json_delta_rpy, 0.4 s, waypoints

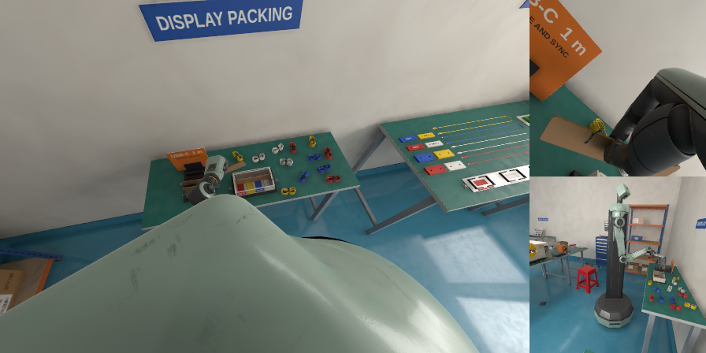R 166 551 895, 40 22 -89, 42 82 39, 0, tips 19 47 148, 22 62 150, 8 54 76, -13 52 67. Base. Head 56 59. Camera 68 56 1597, 29 43 -85, 83 -56 0

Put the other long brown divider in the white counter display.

{"arm": {"position": {"x": 87.8, "y": -105.4, "z": -10.8}, "rotation": {"roll": -3.7, "pitch": 16.3, "yaw": -2.5}, "thumb": {"thumb_x": 4.0, "thumb_y": 18.0, "thumb_z": -6.0}, "index": {"index_x": 3.0, "index_y": -16.0, "index_z": -6.0}, "middle": {"middle_x": 0.0, "middle_y": -0.8, "middle_z": 0.6}, "ring": {"ring_x": 0.0, "ring_y": 0.1, "ring_z": 0.0}}, "base": {"forward": -0.1, "left": 0.0, "turn_left": 0.0}, "head": {"pan": -0.1, "tilt": 0.0}}
